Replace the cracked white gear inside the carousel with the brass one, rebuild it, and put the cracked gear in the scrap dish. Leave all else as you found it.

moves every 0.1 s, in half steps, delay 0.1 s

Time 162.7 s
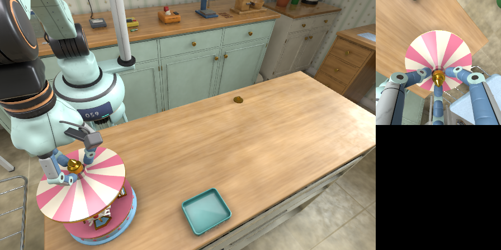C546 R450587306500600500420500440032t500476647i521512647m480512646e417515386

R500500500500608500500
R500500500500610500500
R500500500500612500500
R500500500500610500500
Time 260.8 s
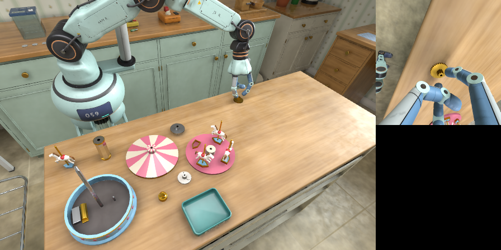C546 R563633428511597477541474413033t500529602i520511647m481511647e475541437

R500510500
hold
hold
hold
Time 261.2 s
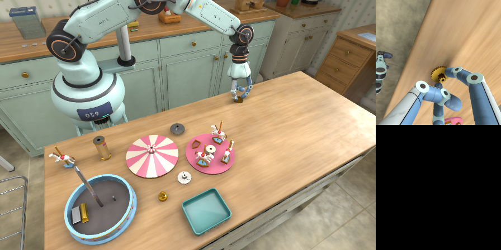C546 R563636428511597477541474413033t500529602i520511647m481511647e476542437

Ri497498501m503498501
hold
Ri497498501m503498501
Ri496498500m504498500
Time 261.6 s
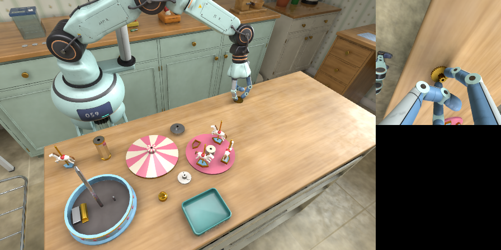C546 R563636428511597477541474413030t500529602i518510648m483510648e476542437

Ri496498500m504498500
Ri495497499m505497499
Ri495497499m505497499
Ri495497498m505497498
